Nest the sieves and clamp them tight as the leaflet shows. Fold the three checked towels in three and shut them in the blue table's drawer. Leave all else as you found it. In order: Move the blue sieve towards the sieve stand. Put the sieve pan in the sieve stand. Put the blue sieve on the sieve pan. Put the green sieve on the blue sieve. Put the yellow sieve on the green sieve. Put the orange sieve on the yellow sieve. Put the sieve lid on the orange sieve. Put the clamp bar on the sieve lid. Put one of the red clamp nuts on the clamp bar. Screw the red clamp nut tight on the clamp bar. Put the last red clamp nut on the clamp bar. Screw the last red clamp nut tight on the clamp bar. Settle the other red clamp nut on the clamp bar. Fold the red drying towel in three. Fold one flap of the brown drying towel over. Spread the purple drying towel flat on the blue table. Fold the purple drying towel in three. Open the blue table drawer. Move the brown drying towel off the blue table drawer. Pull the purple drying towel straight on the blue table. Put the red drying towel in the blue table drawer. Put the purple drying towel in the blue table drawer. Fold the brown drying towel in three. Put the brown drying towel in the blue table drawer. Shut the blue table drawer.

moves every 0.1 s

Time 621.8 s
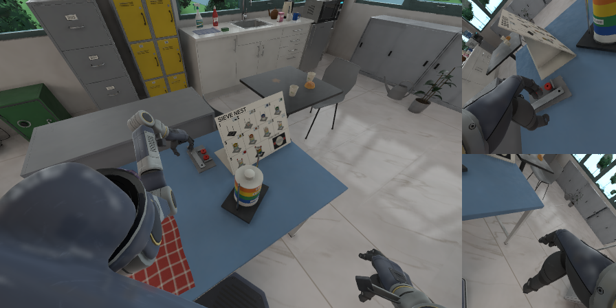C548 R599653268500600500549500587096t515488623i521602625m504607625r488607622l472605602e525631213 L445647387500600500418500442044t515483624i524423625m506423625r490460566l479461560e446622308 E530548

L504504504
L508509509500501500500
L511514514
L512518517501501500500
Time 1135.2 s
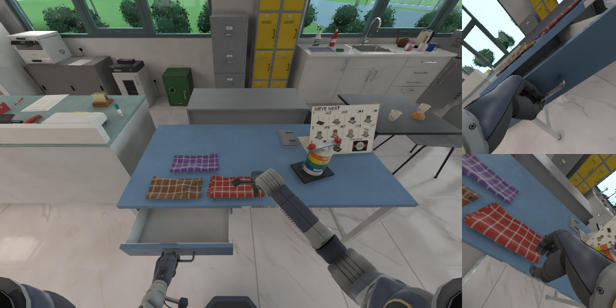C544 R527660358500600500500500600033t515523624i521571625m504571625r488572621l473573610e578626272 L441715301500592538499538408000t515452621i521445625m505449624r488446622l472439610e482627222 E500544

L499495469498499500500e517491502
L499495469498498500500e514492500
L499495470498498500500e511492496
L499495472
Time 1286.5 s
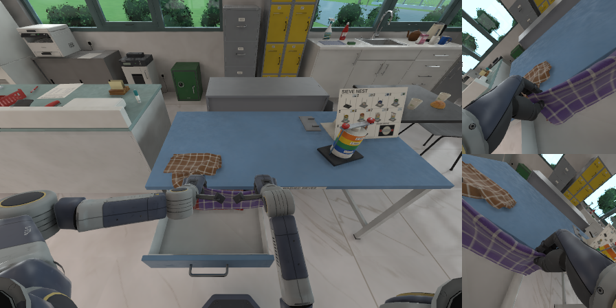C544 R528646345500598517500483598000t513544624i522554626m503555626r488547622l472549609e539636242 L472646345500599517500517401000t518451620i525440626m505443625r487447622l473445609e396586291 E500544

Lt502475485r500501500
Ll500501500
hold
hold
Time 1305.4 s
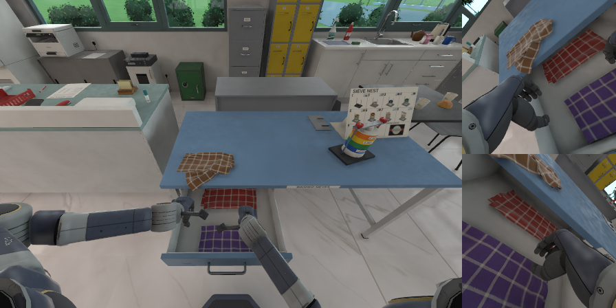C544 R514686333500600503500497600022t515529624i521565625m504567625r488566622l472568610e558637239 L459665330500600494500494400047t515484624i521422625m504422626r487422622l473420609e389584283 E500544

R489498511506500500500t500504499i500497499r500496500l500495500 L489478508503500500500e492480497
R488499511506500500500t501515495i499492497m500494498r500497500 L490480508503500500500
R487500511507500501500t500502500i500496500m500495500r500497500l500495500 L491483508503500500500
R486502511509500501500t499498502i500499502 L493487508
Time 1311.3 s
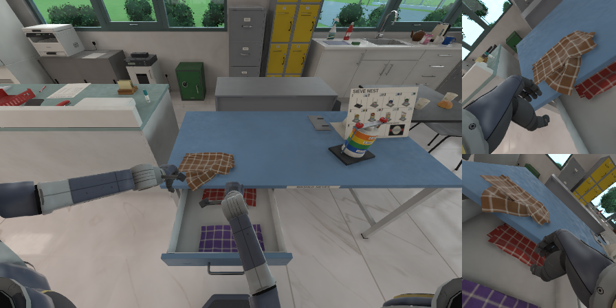C544 R501663351500599515500485599027t514526624i521568626m504568625r488569622l472571610e525632244 L440650359500600505500505400047t515484624i521422625m504422626r487422622l473420609e386566283 E500544

R502474510495500500500t501494500i500506500m500506500r500506500l500506500
R501476513496500500500t501497500i500503500m500503500r500503500l500503500
R500479513496500500500t500494500i500506500m500506500r500506500l500505499
R500483512496500500500t500497500i500503500m500503500r500503500l500503499
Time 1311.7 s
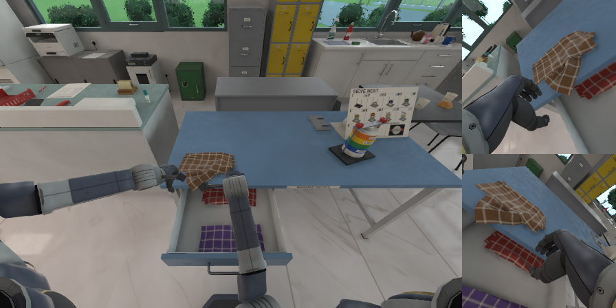C544 R501654355500600509500491600037t515521624i521573626m504573625r487574622l472575610e516626252 L440650359500600505500505400047t515484624i521422625m504422626r487422622l473420609e386566283 E500544

R500488509t500496500i500504500m500504500r500503500l500504500
R501492505499500500500i500502500m500502500
hold
Rr500501500
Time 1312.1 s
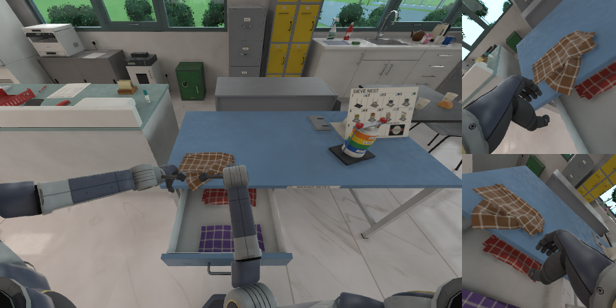C544 R501649359500600505500495600045t515517624i521577626m504577625r487577622l472580609e512623256 L440650359500600505500505400047t515484624i521422625m504422626r487422622l473420609e386566283 E500544

hold
hold
B503500500
B512501500
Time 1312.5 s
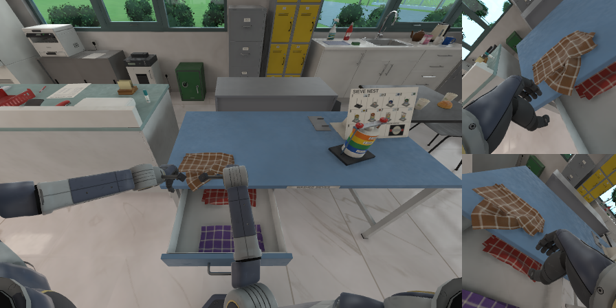C544 R501649359500600505500495600046t515517624i521577626m504578625r487578622l472580609e512623257 L440649359500600505500505400047t515484624i521422625m504422626r487422622l473420609e386566284 E500544

B524502500
L501501502500500500500 B536503499
B544503499
B548503499
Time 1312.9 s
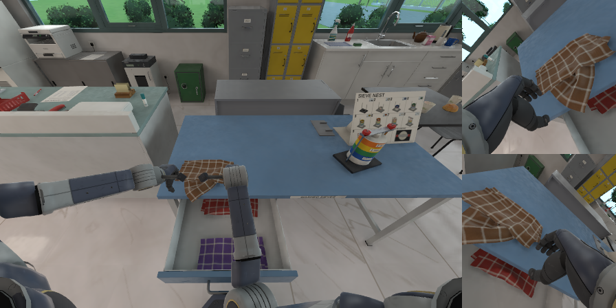C544 R501649359500600505500495600046t515517624i521577626m504578625r487578622l472580609e512623257 L440650360500600505500505400047t515484624i521422625m504422626r487422622l473420609e386566284 E500544

L501500500 B548503499
B544503499
B536502500
B526502500
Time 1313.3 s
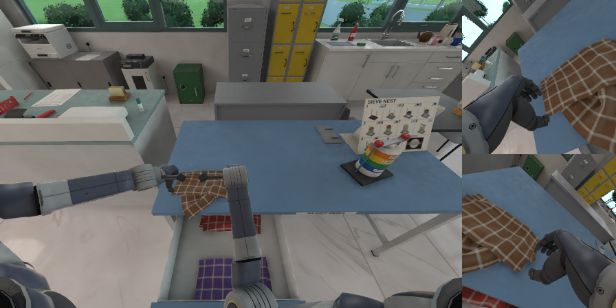C544 R501650358500600505500495600046t515517624i521577626m504578625r487578622l472580609e512623253 L440650358500600505500505400047t515484624i521422625m504422626r487422622l473420609e386566280 E500544

B514501500
hold
hold
hold
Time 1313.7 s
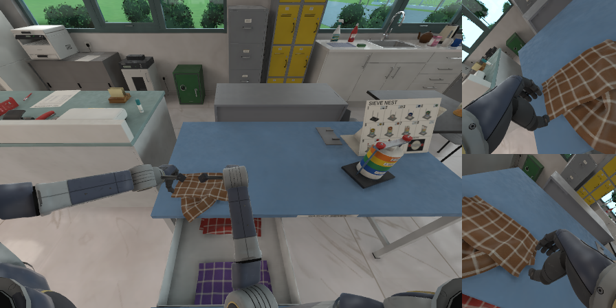C544 R501649358500600505500495600046t515517624i521577626m504578625r487578622l472580609e512623256 L440649359500600505500505400047t515484624i521422625m504422626r487422622l473420609e386566283 E500544

hold
hold
hold
R501499499
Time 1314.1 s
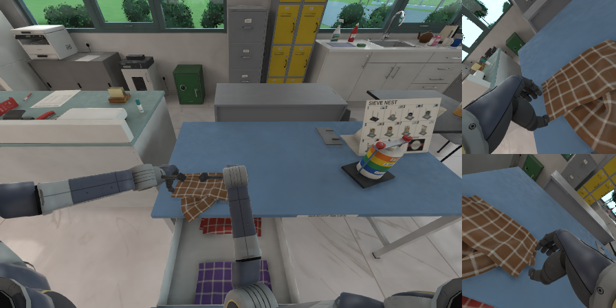C544 R501650359500600505500495600046t515517624i521577626m504578625r487578622l472580609e512623256 L440650359500600505500505400047t515484624i521422625m504422626r487422622l473420609e386566283 E500544

hold
hold
hold
R500502499i500499500m500499500r500499500l501499500 L501502500t500497500i500501500m500501500l500501500
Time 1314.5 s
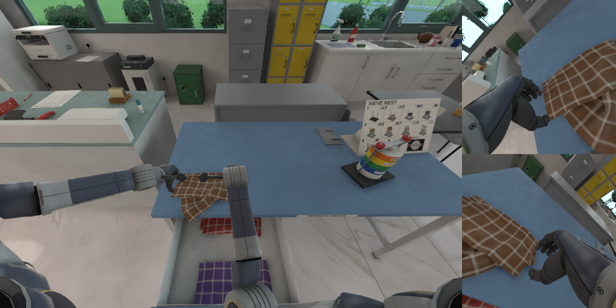C544 R501649359500600505500495600046t515517624i521577626m504578625r487578622l472580609e512623256 L440650359500600505500505400047t515484624i521422625m504422626r487422622l473420609e386566283 E500544

R499505499t500502500i500497500m500497500r500497500l501497500 L500505500t501492499i500504500m500503499r500503500l500503500
R498510498t500506500m500499500 L499509500t500498500i500501500m500501500
R497514497t500503500i500496500m500497500r500497500l500498500 L498513501t501490498i500505499m500504499r500504500l500505500
R496518496t500506499i500496499r500497500l500497500 L498518502t500499500i500503500m500503500l500502500
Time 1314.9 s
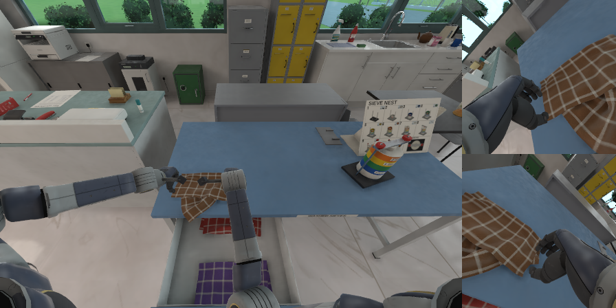C544 R499654358500600505500495600039t515520624i521574626m504575625r487575622l473577609e514624255 L440654359500600505500505400038t516478624i521425625m504425625r487425622l473423609e386569283 E500544

R495520496t501515497i500491498m500494499r500496500l500495500 L498520502t500496500m500501500r500504500l500504500
R495519496t500501500i500499500m500499500 L498518502t501486497i500508499m500504499e504512503
R495516496t500507499i500496500m500497500r500497500 L498515502t499502500i500501500m500502500r500503500l500503500
R497511497t499495501i500501501 L499510501t500495499i500503500m500503500
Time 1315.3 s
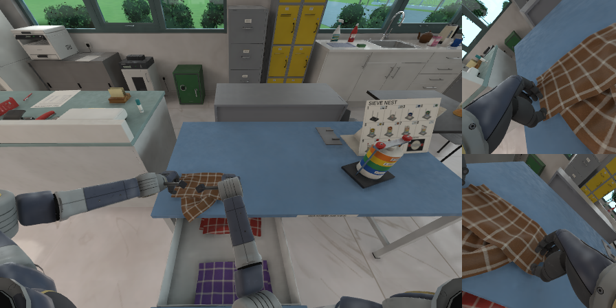C544 R497662357500600505500495600028t515528623i521569625m504572625r487571622l473572609e516626253 L438662361500600505500505400024t516469622i521432624m504429624r487429622l473427609e388575284 E500544

R499507498t500503500i500499500m500499500 L500506500t499507502i500499501m500501501
Rt500496501i500502500m500499500 Lt500498500i500501500
Rt500497501i500501500 L501500499t501489498i500506499m500503499
R501499499 Lt500503501i500499500m500501500
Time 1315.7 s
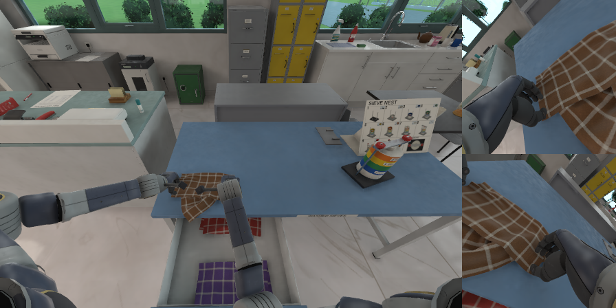C544 R496664357500600505500495600029t515525624i521569625m504569625r487570622l473572609e516626253 L438664361500600505500505400019t516466622i521434624m504431625r487430622l473428609e388576284 E500544

Li500498501
hold
hold
hold
R502499499
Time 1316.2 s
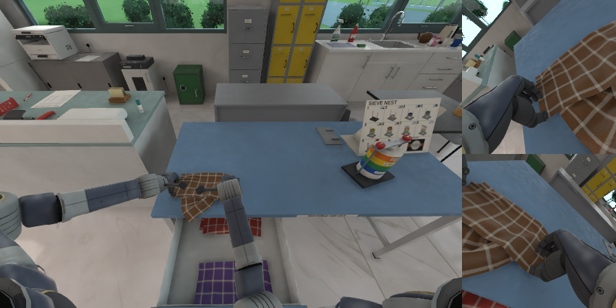C544 R496664357500600505500495600029t515525625i521569625m504569625r487570622l473572609e516626253 L438664361500600505500505400030t515475625i521431626m504431625r487430622l473428609e388576284 E500544

hold
hold
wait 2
R501501498l500499500 L501500499l500501500
R501503497 L501502500
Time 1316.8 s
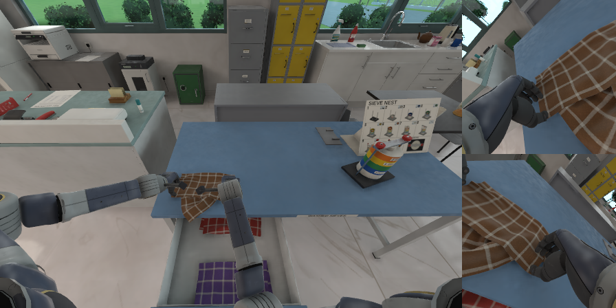C544 R497664357500600505500495600029t515525625i521569625m504569625r487570622l473572609e517627253 L438664361500600505500505400030t515475625i521431626m504431625r487430622l473428609e388576284 E500544

R501504497 L501504500
R500504498 L501504499
R501504499 L501503499
R501504499 L501503499
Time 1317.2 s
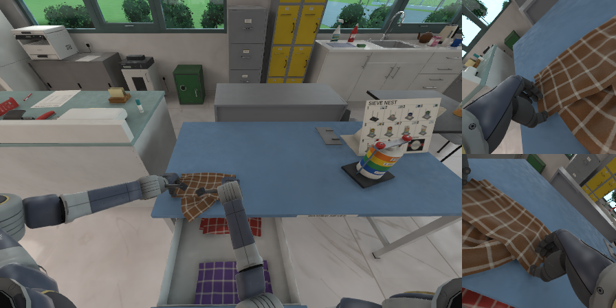C544 R497666356500600505500495600030t515525625i521569625m504569625r487569622l473572609e517627252 L438666361500600505500505400030t515475625i521431626m504431625r487430622l473429609e388578284 E500544

R501504499 L501504499
R501505499 L501504499
hold
hold
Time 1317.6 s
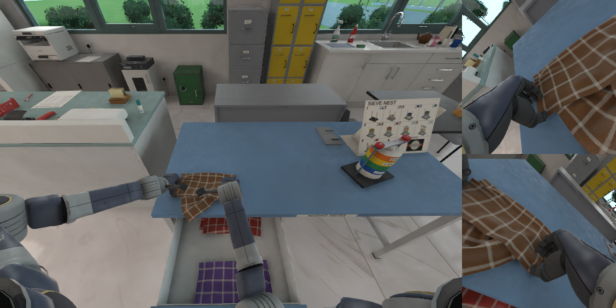C544 R496666357500600505500495600029t515525624i521569625m504569625r487569622l473572609e517627253 L438666362500600505500505400029t514475624i521431626m504431625r487430622l473429609e388579285 E500544

Rt501504499i500499500r500495500l500495500 Lt501497500i500503500m500501500r500506500l500506500
Rt502513497i500494499m500497499 Lt501490498i500507498m500503499
Rt502522494i500490498m500495499 Lt502482495i500510497m500505498
Rt502521493i500489497m500494498 Lt502484496i500508498r500503500l500503500
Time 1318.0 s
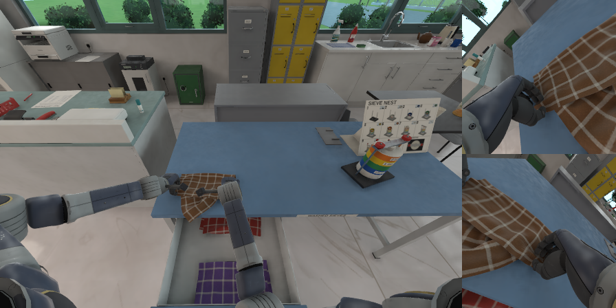C544 R496667357500600505500495600007t516541620i521563624m504565624r488565622l473567609e517627253 L438667362500600505500505400010t516462621i521439623m504435624r487436622l473434609e389579284 E500544

Rt502519492i499488496m500493498r500498500l500498500 L501501499501499500500t502484495i500509498m500505499
Rt501509497i499492498m500495500r500497500l500497500 Lt501490497m500504500r500502500l500502500
R501502497500500500500t501509497i500491498r500497500l500497500 L501500498501500500500t501487494i499509497m500505499r500503500l500503500
R501502498501500500500t501509496i500490497m501497500r500497500l500497500 Lt501489496i499509498m500504500r500504500l500503500
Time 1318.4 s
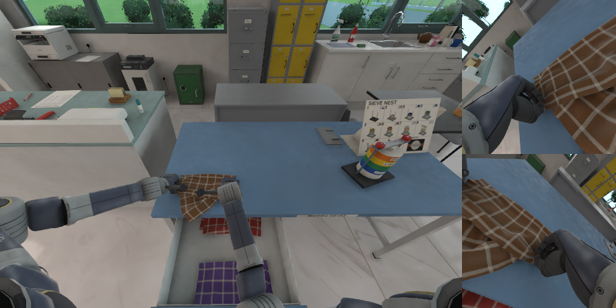C544 R496667357500600506500494600000t517547619i521561624m504560623r488561622l473564609e518627252 L438667362500600506501506400000t516455620i520442623m504440623r487439622l473438609e389580283 E500544

Rt502512495i500488496m501495499r500496500l500496500 L501501499501500500500t501489495m500504499l500503500
R501502498t501510496i499489497m500496499 Li500510497m500503500r500503499l500503500
R501502498501500500500t502517492i499485495m500495499 L500501498501500500500t502484493i500512496m500504499r500503500l500503500
Rr500498500l500498500 Lt502485493
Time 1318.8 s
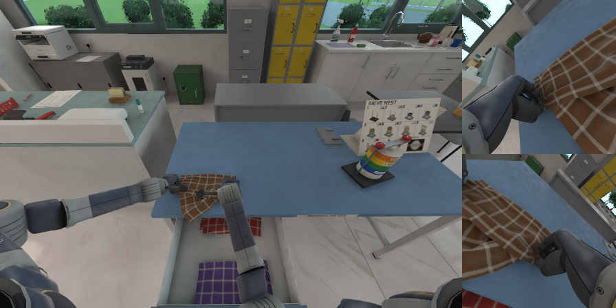C544 R496667356500600508500492600000t517547620i520561624m504558624r488558622l473560609e519628251 L438667362501600508501508400000t517455621i521442624m504444623r487443622l473441609e388581282 E500544

R501502498501500500500t503521488i500482493m500493497 L501501498501500501500t503477488i499516494m500505498l500502500
R501503499501500500500t503522488i500481493m500492497r500498500l500498500 L501501499502500501500i499517494r500502500
R501502499502500500500i499480492 L501501499502500500500t503475487i499519493m500505499l500502500
R501502498502500500500t503522488l500498500 L500501498502500500500t503474485i499520492
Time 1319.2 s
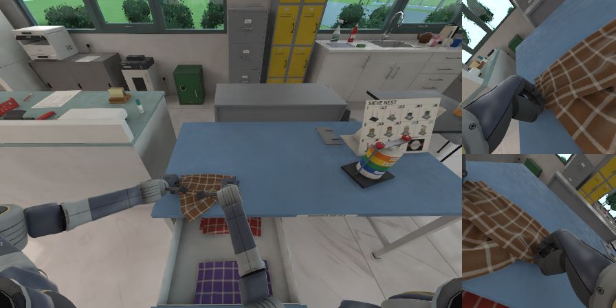C544 R496667357499599511500489599000t517548619i522560625m504556623r488556622l472558609e520629251 L438667362500599510500510401000t516455621i521442625m504446622r487445622l473443610e388583281 E500544

R501502498502500500500t503522487i498479492m501493498r500498500 L500502498502500500500t503473484i499521491m501506498r500502500l500502500
Rt503522487 Lt504472484l500502500
Rt503523487m501493497l500499500 L500501499
Ri496479491m500492496r500499500l500498500
Rt502524486r500499500 Li498522491m500506498r500501500l500501500
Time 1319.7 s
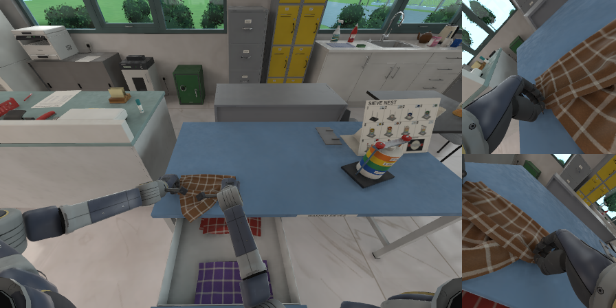C544 R497667357499599513500487599000t517549620i524560625m504555624r488554622l472556609e521629250 L438667362500599512500512401000t518455621i522442625m505447623r487447622l473446610e387584280 E500544

hold
Ri498478491m501492497r500499500
Lt502472484i497522490r500501500l500501500
Lm500505497
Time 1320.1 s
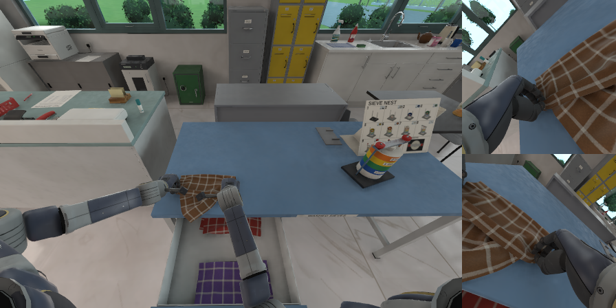C544 R497667357499599513500487599000t517550620i528556625m504555624r488553622l472555609e521629250 L438667362500599512500512401000t517454621i522442625m504448623r487448622l473447610e387584280 E500544

Ri491482492m501491496r500499500l500499500 Li498523490
Rt503524486i490484493
R501503499i494482492 Lt504472484r500501500
Ri499479491
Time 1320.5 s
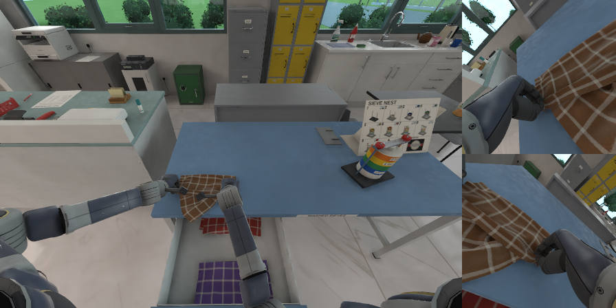C544 R496667356499599513500487599000t514551619i521558625m504556625r488552622l472554609e521629250 L438667362500599512500512401000t516454621i519442626m504448623r487449622l473447610e387584280 E500544

R501502499m501489495r500499500l500499500 L500501499m501506498l500501500
R501501499 L500500499i500524490
R501497499t504524486 L500496499m501506497
R501493499 L500492498501500500500t503471483i499525489r500501500e498494500
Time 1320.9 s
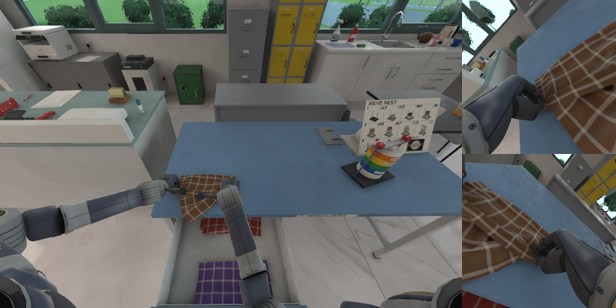C544 R497666356500599512500488599000t516551620i525557625m504557625r488551622l472553609e521629249 L438666361500599512500512401000t518453622i523442626m504449623r487450622l473448610e387584279 E500544

R501489500501500500500 L500488498t502471483m500506497l500501500
R501485500502500500500e495497499 L500485497502500501500
R501481500503500500500 L501482497503500500500
R501480501503500500500 L500480497503500500500
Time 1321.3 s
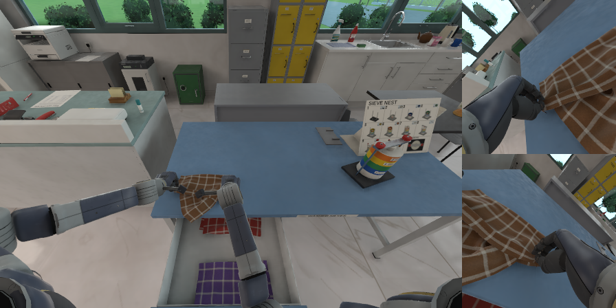C544 R497660357500599515500485599000t516551620i525557625m504557626r488551622l472553609e519628249 L438660361500599515500515401000t517453622i521442626m504449623r487451622l473449610e385581278 E500544

R501478502504500500500 L500478497504500500500
R502476502505500500500 L501476497504500500500e494491493
R502477502505500500500 L501476497504500500500e495491494
R501479502504500500500 L501479497504500500500e496494494
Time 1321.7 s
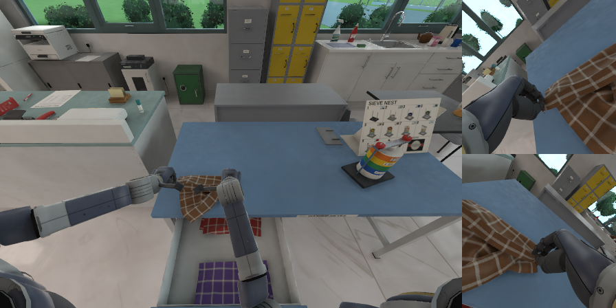C544 R497651358500598521500479598000t516551620i525557625m504557626r488551622l472553609e519628249 L438650360500598521500521402000t517453622i521442626m504449623r487451622l473449610e383578274 E500544

R501485502503500500500 L501485498503500500500e497495496
R501490501 L501490499502500500500
R501495500501500500500 L501495499
L501498499
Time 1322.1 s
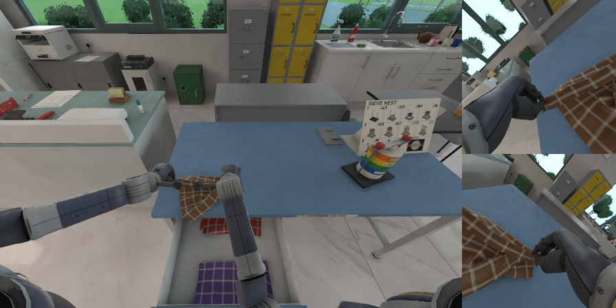C544 R497646359500597524500476597000t516551620i525557625m504557626r488551622l472553609e518627250 L438646360500597524500524403000t517453622i521442626m504449623r487451622l473449610e382576273 E500544

hold
hold
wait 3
R502495500501500500500 L501495500502500500500
R502489502502500500500 L502489501503500500500
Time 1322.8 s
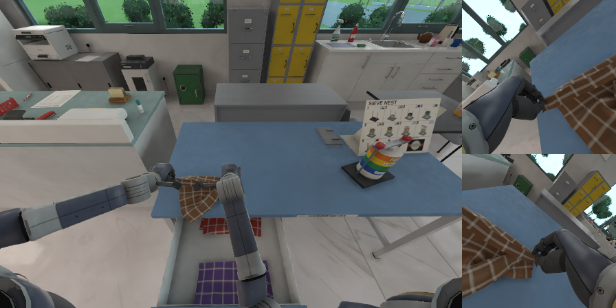C544 R497645359500597525500475597000t516551620i525557625m504557626r488551622l472553609e518627249 L438645360500597525500525403000t517453622i521442626m504449623r487451622l473449610e382576272 E500544

R503480504504500500500 L503479503504500500500
R504471506506500500500 L503470505505500501500e498488501
R504464508507500500500 L504464507507500501500e497484501
R505459510508500501500 L505459508508500500500
